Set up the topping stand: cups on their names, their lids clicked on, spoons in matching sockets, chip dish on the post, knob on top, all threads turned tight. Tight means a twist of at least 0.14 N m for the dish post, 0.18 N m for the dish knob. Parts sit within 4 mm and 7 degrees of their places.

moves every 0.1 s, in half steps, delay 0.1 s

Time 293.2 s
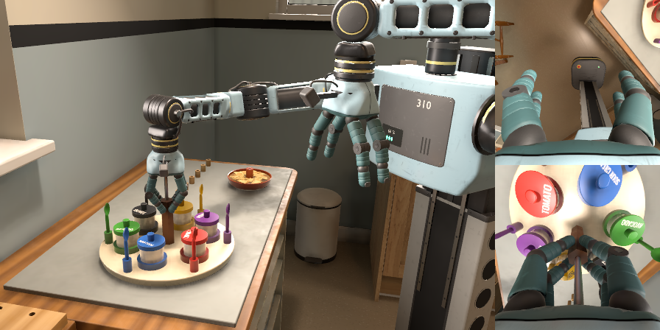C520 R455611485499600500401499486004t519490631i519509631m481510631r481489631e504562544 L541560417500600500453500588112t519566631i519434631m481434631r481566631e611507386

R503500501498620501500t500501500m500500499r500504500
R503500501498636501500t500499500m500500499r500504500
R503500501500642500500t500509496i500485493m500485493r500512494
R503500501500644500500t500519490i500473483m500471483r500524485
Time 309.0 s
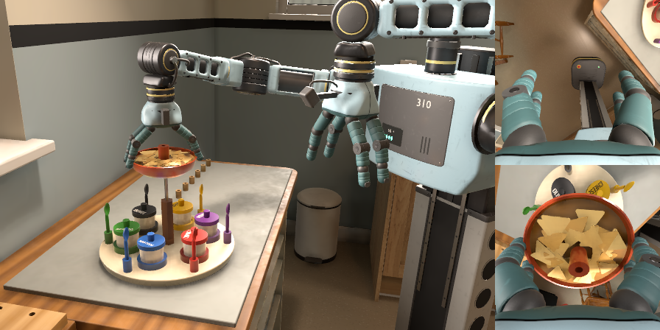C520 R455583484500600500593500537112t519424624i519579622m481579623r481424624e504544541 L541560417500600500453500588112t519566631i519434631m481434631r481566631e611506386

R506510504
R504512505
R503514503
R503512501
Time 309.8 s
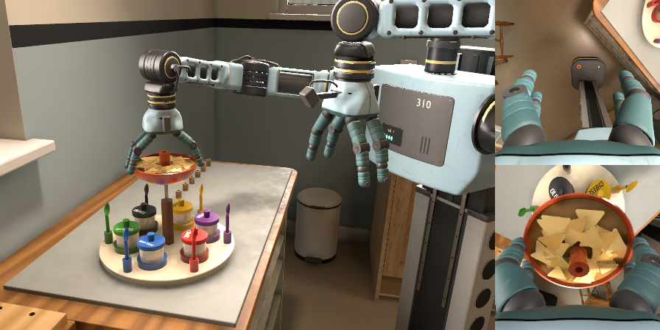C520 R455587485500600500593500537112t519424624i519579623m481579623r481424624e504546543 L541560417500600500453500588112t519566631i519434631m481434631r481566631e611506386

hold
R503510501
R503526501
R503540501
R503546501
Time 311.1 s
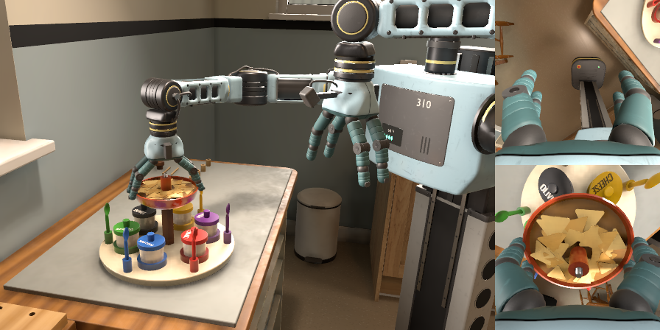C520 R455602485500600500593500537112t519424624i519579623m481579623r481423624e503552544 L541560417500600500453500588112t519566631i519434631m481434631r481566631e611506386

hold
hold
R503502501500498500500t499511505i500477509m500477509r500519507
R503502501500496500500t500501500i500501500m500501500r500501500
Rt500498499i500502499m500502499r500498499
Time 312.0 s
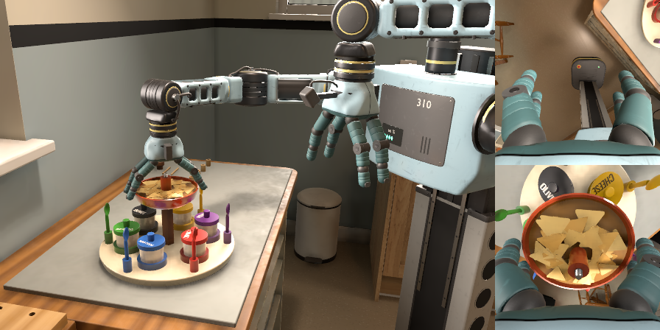C520 R455602485500600500592500538112t519414619i519587618m481587618r481415619e503552544 L541560417500600500453500588112t519566631i519434631m481434631r481566631e611506386

R503462501t500495496i500505496m500505496r500494495
R503436501
R503422501
R502424499r500499499
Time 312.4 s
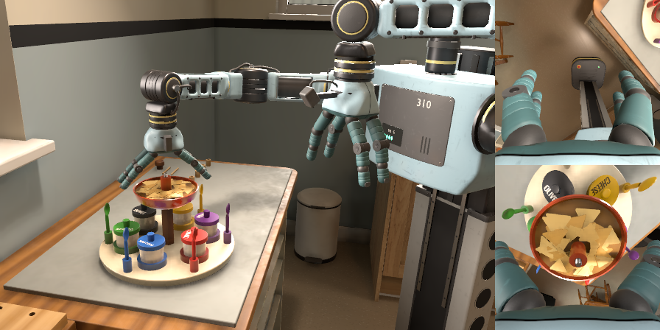C520 R455596485500600500592500538112t519405613i519595612m481594613r481406613e503550544 L541560417500600500453500588112t519566631i519434631m481434631r481566631e611506386

R503438501
R503462501
R503480501
hold
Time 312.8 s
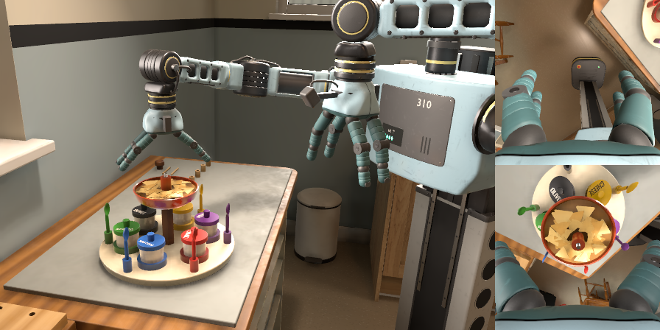C520 R455587485500600500592500538112t519405613i519595612m481594613r481406613e504546543 L541560417500600500453500588112t519566631i519434631m481434631r481566631e611506386

hold
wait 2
Rt500504504i500496504m500497503r500503503
Rt500513510i500487511m500488510r500512510
Rt500522515i500478516m500478515r500522515
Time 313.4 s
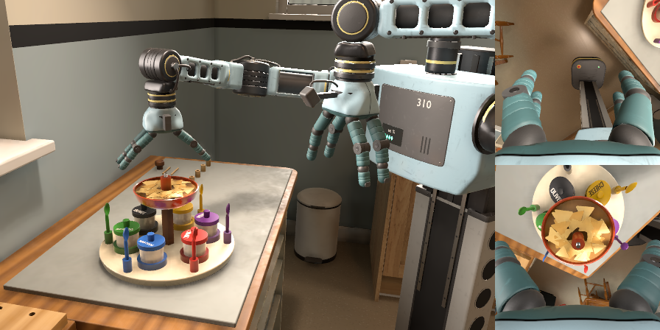C520 R455586485500600500592500538112t519407615i519593614m481593614r481407614e504545543 L541560417500600500453500588112t519566631i519434631m481434631r481566631e611506386

Rt500524514i500475515m500475515r500525515
Rt500517509i500481510
hold
Ri500495502
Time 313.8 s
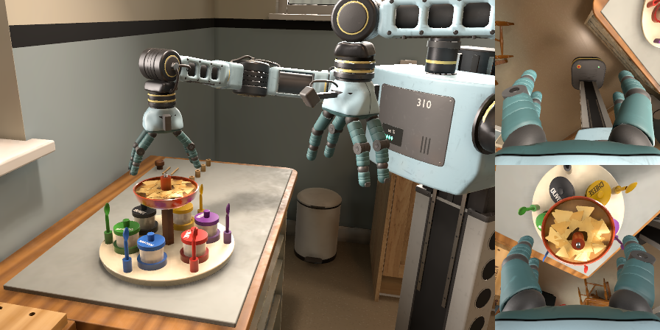C520 R455586485500600500592500538112t519432630i519569630m481569630r481431630e504546543 L541560417500600500453500588112t519566631i519434631m481434631r481566631e611506386

Rm500498501
R503496501
R503486501
R503474501
R503468501
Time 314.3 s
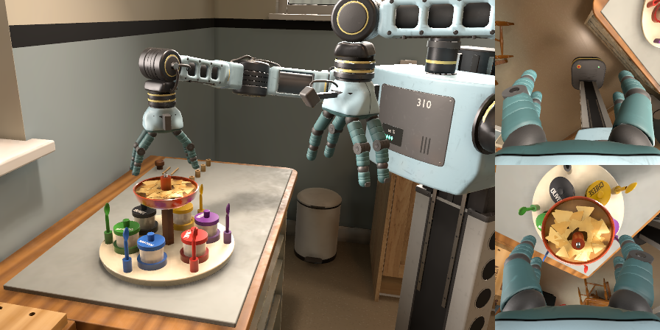C520 R455586485500600500592500538112t519433631i519567631m481566631r481433631e504545542 L541560417500600500453500588112t519566631i519434631m481434631r481566631e611506386

R504468500
R504478500
hold
hold
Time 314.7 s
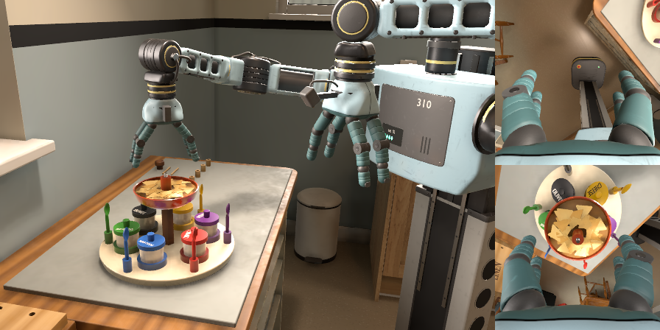C520 R455581485500600500592500538112t519433631i519566631m481566631r481434631e504543542 L541560417500600500453500588112t519566631i519434631m481434631r481566631e611506386

hold
hold
B499498503
B495491513
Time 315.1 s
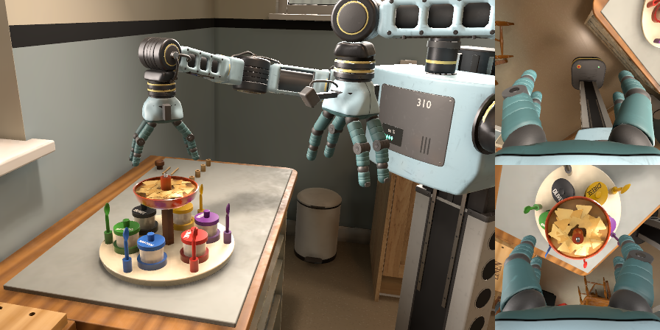C520 R455581484500600500592500538112t519433631i519566631m481566631r481434631e504543542 L541560417500600500453500588112t519566631i519434631m481434631r481566631e611506386

B489481528
B484471542
B479462553
R501498508 B476456563
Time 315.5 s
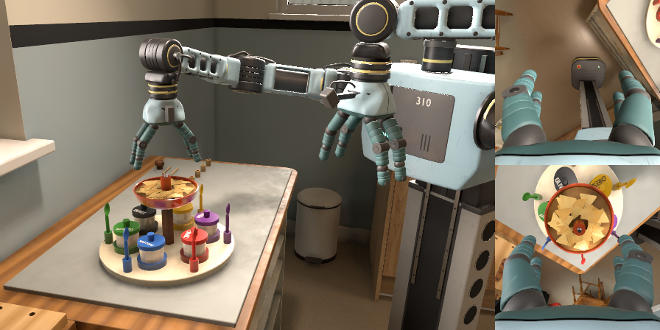C520 R457581479500600500588500547112t519433631i519566631m481566631r481434631e501543542 L549561420500600500445500583112t519566631i519434631m481434631r481566631e620506394

B474451570
B474449573
B474449573
B475451570
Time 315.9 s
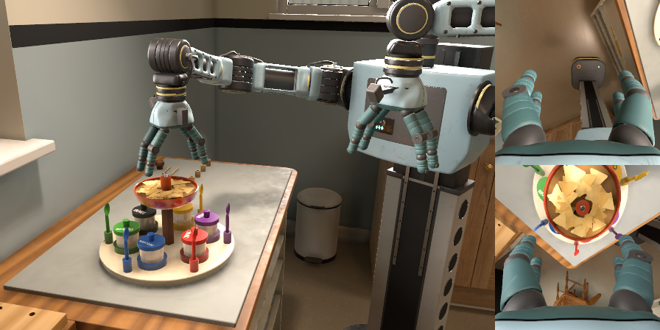C520 R463581471500600500576500565112t519433631i519566631m481566631r481434631e493543540 L565560433500600500429500570112t519566631i519434631m481434631r481566631e639506421

B477455564
B479461555
B483469544
B488479531
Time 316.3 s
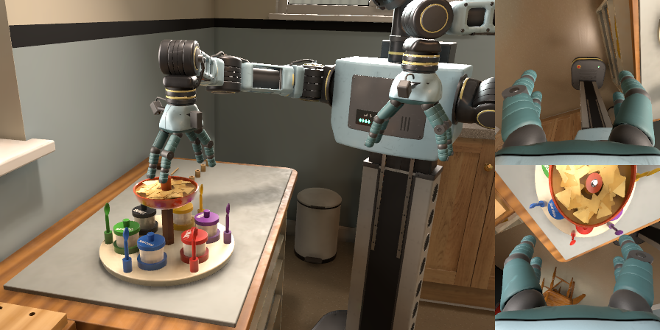C520 R469581465500600500563500577112t519433631i519566631m481566631r481434631e486543538 L576560446500600500417500556112t519566631i519434631m481434631r481566631e652506449

B494489517
hold
hold
hold
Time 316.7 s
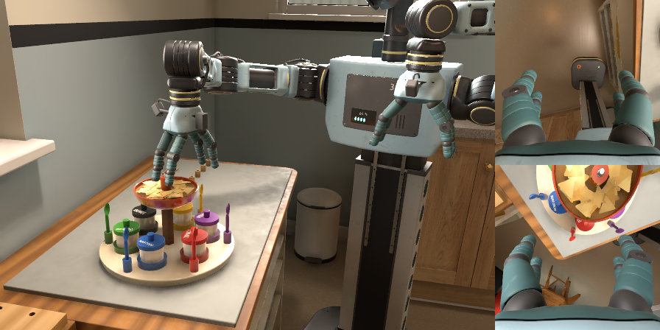C520 R471581463500600500560500580112t519433631i519566631m481566631r481434631e484543536 L579561449500600500415500552112t519566631i519434631m481434631r481566631e655507458

hold
hold
hold
hold
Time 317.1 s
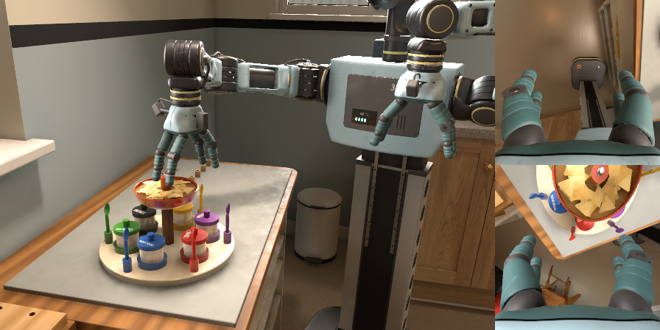C520 R471581463500600500560500580112t519433631i519566631m481566631r481434631e484543537 L579560449500600500415500552112t519566631i519434631m481434631r481566631e655506458

hold
hold
hold
hold
R501488506t500512500i500488500m500488500r500513500
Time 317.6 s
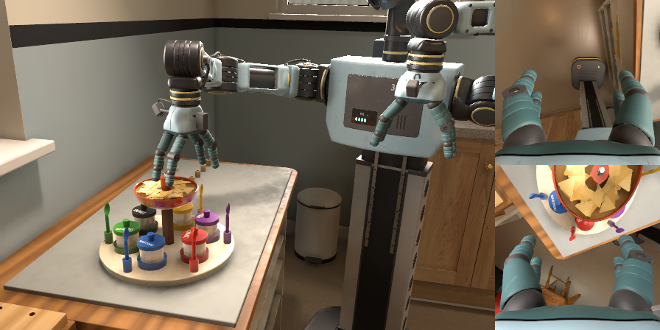C520 R471581463500600500560500580112t519433631i519566631m481566631r481434631e484543537 L579560449500600500415500552112t519566631i519434631m481434631r481566631e655506458

R503478514500502500500
R502472536500504500500t500511500i500488500m500488500r500512500
R501474564500506500500t500511500i500489500m500489500r500511500
R500480595500506500500t500512500i500489500m500489500r500512500
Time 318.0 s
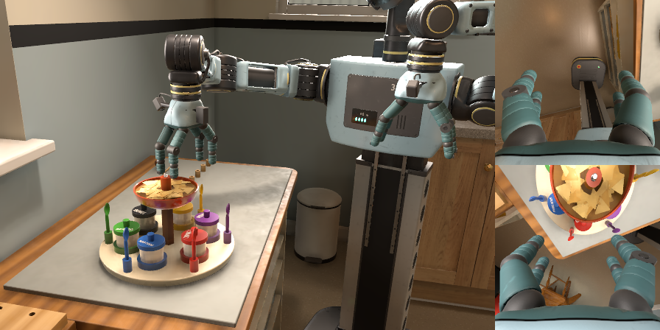C520 R471578466499600500561500579093t519446631i519554631m481554631r481446631e483542539 L579561449500600500415500552112t519566631i519434631m481434631r481566631e655506458

R500488619500508500500t500511500i500489500m500489500r500512500
R498494637500510498500t500511500i500489500m500489500r500511500
R499498647502512498500t500511500i500489500m500489500r500511500
R498500651502512498500t500511500i500489500m500489500r500512500
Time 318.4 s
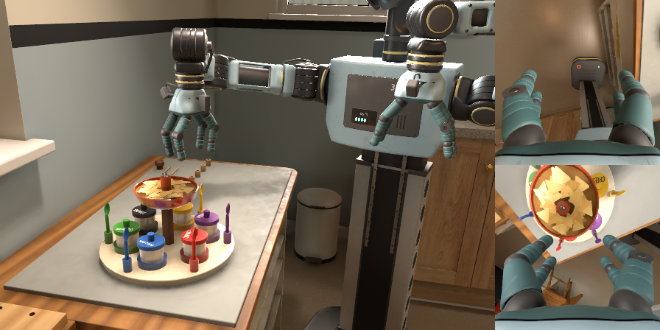C520 R470576484499600499564501576067t519460631i519542631m481542631r481459631e476544555 L579560449500600500415500552112t519566631i519434631m481434631r481566631e655506458

R496500652502512498500t500505500i500489500m500489500r500510500
R494500652502510498500t500505500i500495500m500495500r500505500
R490502652502510498500i500495500m500495500r500504500
R488502650502510498500t500509498i500488497m500488497r500512497
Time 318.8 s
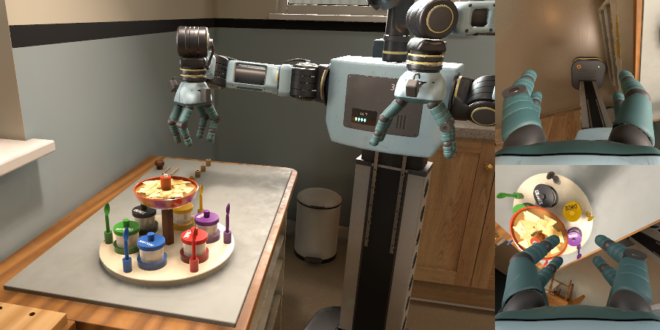C520 R469576509499600499569501572048t519468631i519532631m481532631r481469631e475546578 L579560449500600500415500552112t519566631i519434631m481434631r481566631e655506458

R484502649502512498500t500501499i500498499m500498499r500502499
R480500649502512498500r500499500
R478500651502512500500t500497501i500504501m500504501
R474500650502512500500i500502501r500497501e565516607
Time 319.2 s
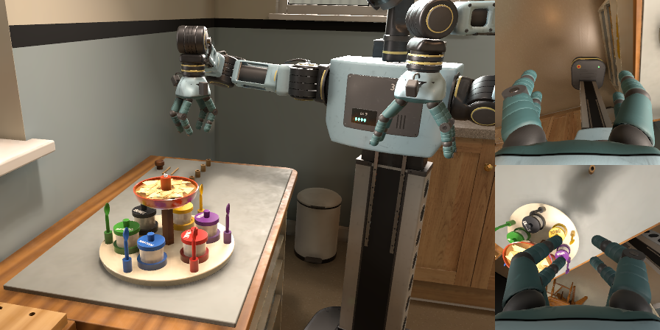C520 R466576533500600499574501568042t519471630i519528630m481528630r481472630e481548600 L579560449500600500415500552112t519566631i519434631m481434631r481566631e655506458

R471502648502512500500e575512594
R465502645502512498500e575500586 Le500500500
R459502645502510498500e580482579
R453500644502510500500e583458569
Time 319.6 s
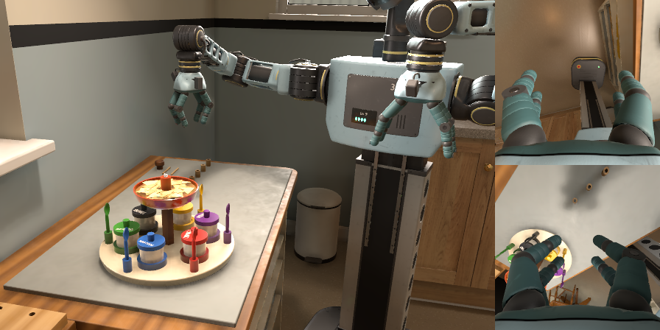C520 R460577556500600499578501563044t519470631i519530631m481530631r481470631e493550618 L579560449500600500415500552112t519566631i519434631m481434631r481566631e655506458

R449500643502512500500e577444554
R443498639502512502500e568436539
R436496636502512502500e552440524
R430496633502510502500
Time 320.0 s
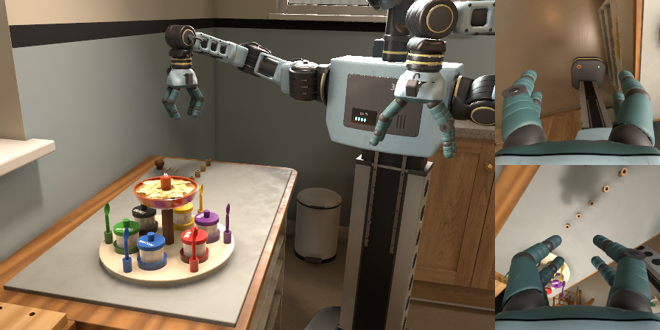C520 R452577579501600499582500558044t519470631i519530631m481530631r481470631e506543628 L579560449500600500415500552112t519566631i519434631m481434631r481566631e655506458

R426498631502512502500
R424500631502512502500
R424504629502512502500
R426516627504510502500
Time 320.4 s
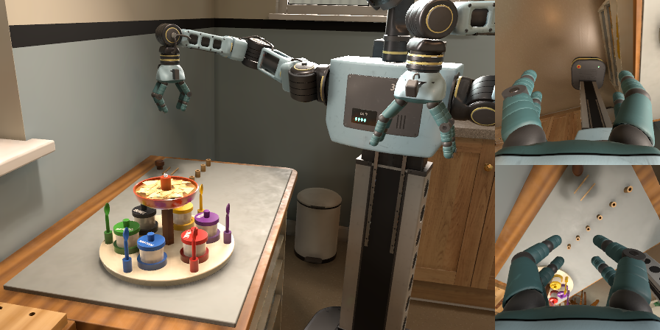C520 R439577600501600499585500552044t519470631i519530631m481530631r481470631e509538628 L579560449500600500415500552112t519566631i519434631m481434631r481566631e655507458

R431536621504510502500
R439566604502512502500e464522480
R449596587502512502500e468532483
R461618566502512502500e473534485
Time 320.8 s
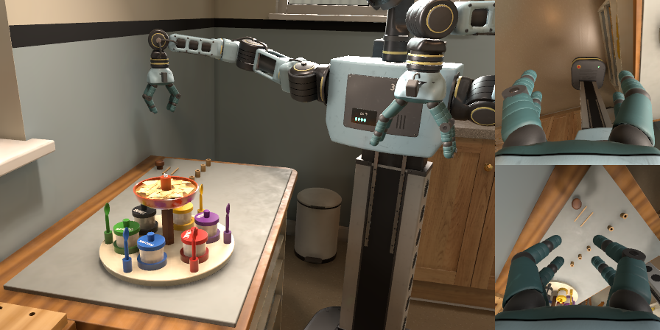C520 R428584618501600499588500547044t519470631i519530631m481530631r481470631e504538625 L579560449500600500415500552112t519566631i519434631m481434631r481566631e655507458

R473632549504512502500e475534487
R483638532504512502500e477534488
R490636521502510502500e481536488
R495622514502510502500
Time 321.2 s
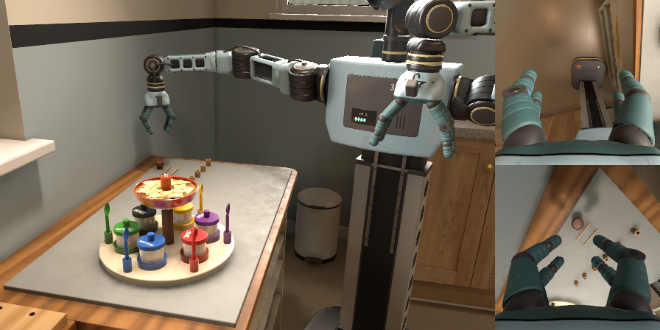C520 R423606626501600499591499541044t519470631i519530631m481530631r481470631e499544623 L579560449500600500415500552112t519566631i519434631m481434631r481566631e655507458

R497604508502508502500
R500576504
R502552502
R502530502
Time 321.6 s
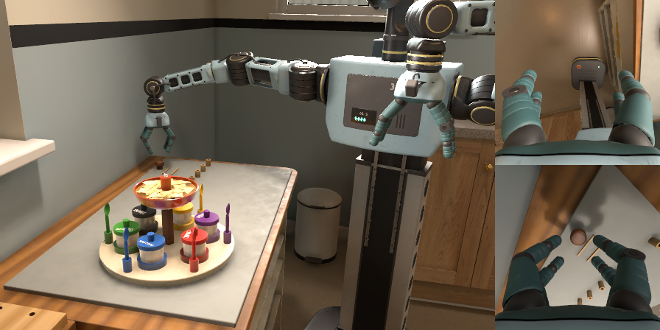C520 R422622627500600500593500537044t519470631i519530631m481530631r481470631e496549621 L579560449500600500415500552112t519566631i519434631m481434631r481566631e655506458

hold
R504506500
hold
hold
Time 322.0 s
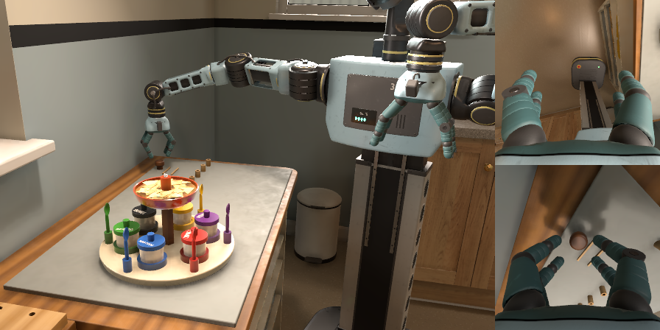C520 R422625627500600500593500537044t519470631i519530631m481530631r481470631e496550620 L579560449500600500415500552112t519566631i519434631m481434631r481566631e655506458

hold
R504510502500502500500t500505500i500495500m500495500r500505500
R504522504
R504536504t500505500i500495500m500495500r500505500
R504542502t500505500i500495500m500495500r500505500
